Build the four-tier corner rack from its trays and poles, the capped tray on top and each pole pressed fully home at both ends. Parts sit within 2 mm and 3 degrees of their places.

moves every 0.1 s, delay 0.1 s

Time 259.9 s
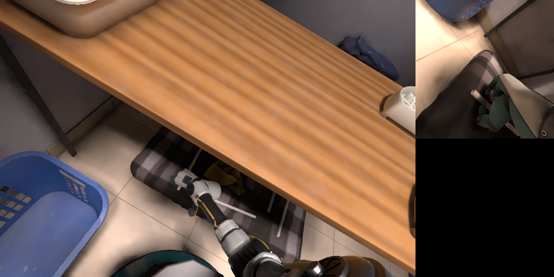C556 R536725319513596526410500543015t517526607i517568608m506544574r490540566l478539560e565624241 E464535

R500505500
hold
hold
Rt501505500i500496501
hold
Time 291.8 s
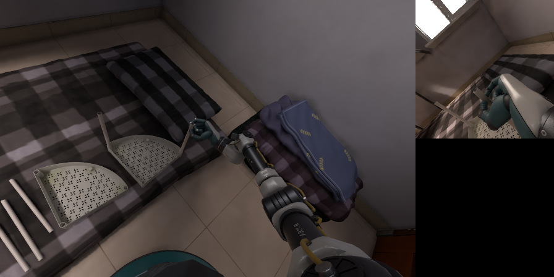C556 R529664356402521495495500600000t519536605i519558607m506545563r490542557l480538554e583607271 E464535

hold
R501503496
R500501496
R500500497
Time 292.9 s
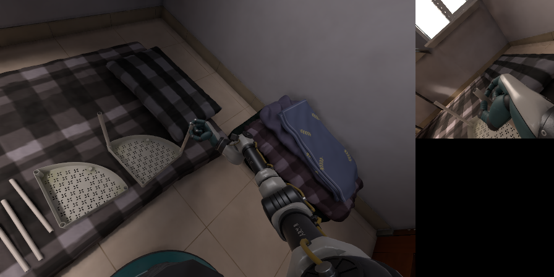C556 R529664355402522495495500600002t519535605i518559608m506545563r490543557l479538554e583607270 E464535

Rt500496501i500505500
Rt498489501i498512499m500499505r500499502l500500502
Rm500498507r500498506
Rt499493501i499506500m500499507l500501504
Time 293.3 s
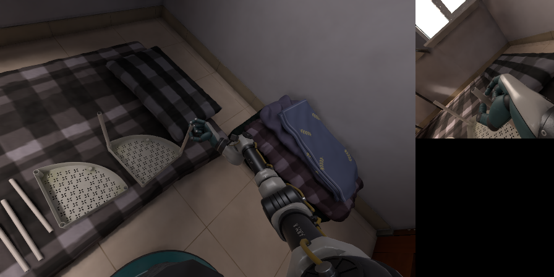C556 R529664355402521495495500600017t517525606i517570607m506543567r490541559l479538556e583607270 E464535

Rt500498500m500500506
Rr500500502l500501503
Rr500500502
Rm500500501r500500502
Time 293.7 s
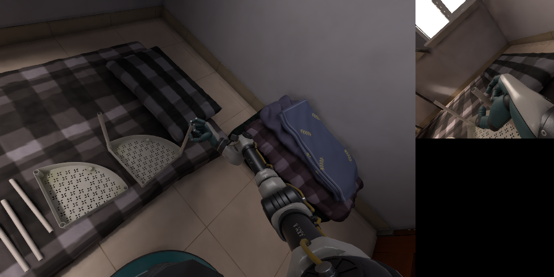C556 R529664355402521495495500600019t517523606i517571608m506543573r490541564l479539560e583607270 E464535

Rr500500502
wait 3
R502498499
R509498500
R517496500
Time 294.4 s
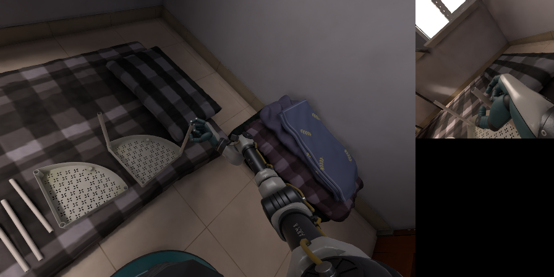C556 R530664355402521495495500600019t517523606i517571608m506543574r490541566l479539560e583607270 E464535

R523493500
R526488500
R524479501
R520471500
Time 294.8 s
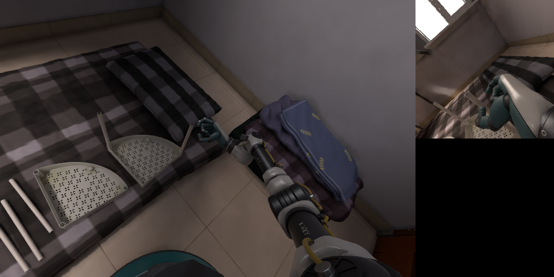C556 R540660355402522495495500600019t517523606i517571608m506543574r490541566l479539560e589603270 E464535

R515472500
R511478499
R506487499
hold
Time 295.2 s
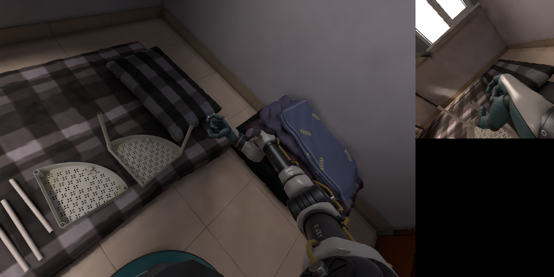C556 R545652356402522495495500600019t517523606i517571608m506543574r490541566l479539560e597597268 E464535

hold
hold
R503505493499499499500t500502500i500498500
R507512484497497497500t500506498i501494498m500500498r500500499l500500498
R511521474495495495500t500503499i500498499m500501500r500499500l500500499
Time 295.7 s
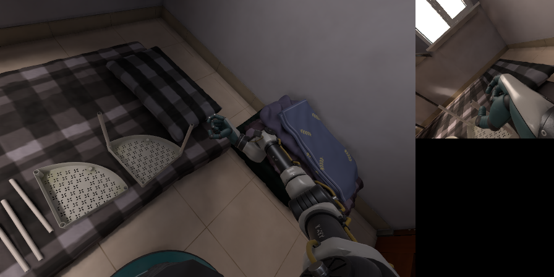C556 R546655353403523493493503600016t517525606i517569607m506543573r490541565l479539559e598597267 E464535

R514524468494493494500t500507498i501494498m500500498r500500498l500500498
R516528462493492494500t500499501i500499501m500500501r500500501l500500501
R517528458493491493500t500502500i501495499m500500499r500501499l501500499
R518527455493490493500t500497502i500503502m500500502r500500502l501500501
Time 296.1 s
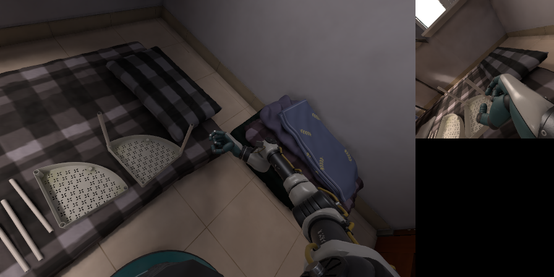C556 R552667337407530480483513598011t517528605i518565606m506543573r490540565l479539559e600598263 E464535

R518524455493490493500i499503501r500500501
R518522454493490494500t500497501
R517521452493490494500l500500501
R517519452493489494500
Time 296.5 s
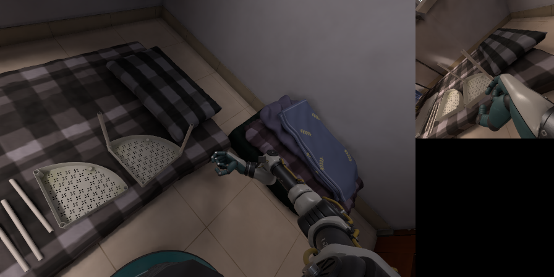C556 R560677318413535464472525593014t517526607i517568607m506543574r490540566l479539559e603598258 E464535

R517517451493489495500
R518516451493489495500
R518516450493490495500
R518515450493490495500
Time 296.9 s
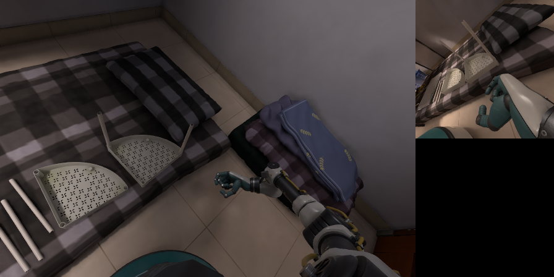C556 R567685297423536448461536584015t517526607i517568607m506543574r490540566l479539560e605598252 E464535

R518514450493491495500
R519514450493492494500
R519515449493493494500
R519515450493494494500
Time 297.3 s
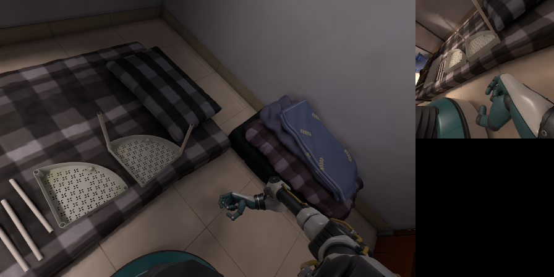C556 R575692276432536436455548575015t517526607i517568607m506543574r490540566l479539560e607598246 E464535

R518516451492495493500
R519517450492496492500
R519517451492498491500
R519518450492499490500
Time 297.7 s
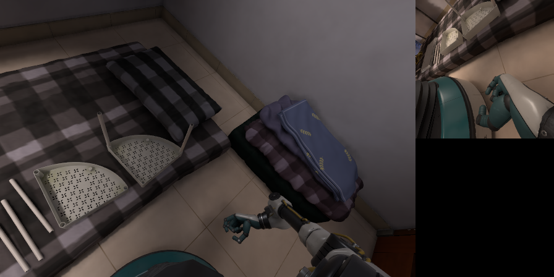C556 R583700255439535429457561566015t517526607i517568607m506543574r490540566l479539560e607600238 E464535

R519519451492500490500
R519519451492502489500
R520519450491503488500
R519518450491503487500
